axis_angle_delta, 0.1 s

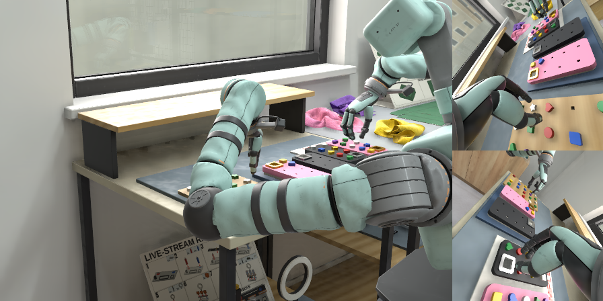R 517 -314 86, 1 2 -100, 49 87 2, 15, tips 12 25 104, 18 53 105, 3 53 106. L 579 34 72, 1 -2 -100, -53 85 -3, 16, tips 13 -20 105, 12 -59 106, 6 -37 59. Base. Camera -217 1031 479, 64 -72 -28, -75 -66 0

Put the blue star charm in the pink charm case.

right position: 0.0 0.0 0.0; gripper: 1.6; thumb: 0.0 0.0 0.0; index: 0.0 -0.1 0.0; middle: 0.0 0.0 0.0
left position: 0.3 5.0 -0.6; rotation: 0.13 0.33 -0.93 2.1; gripper: 1.6; thumb: -0.1 0.0 0.0; index: 0.0 0.1 0.0; middle: -0.1 0.0 0.1
base: 0.0 0.0 0.0
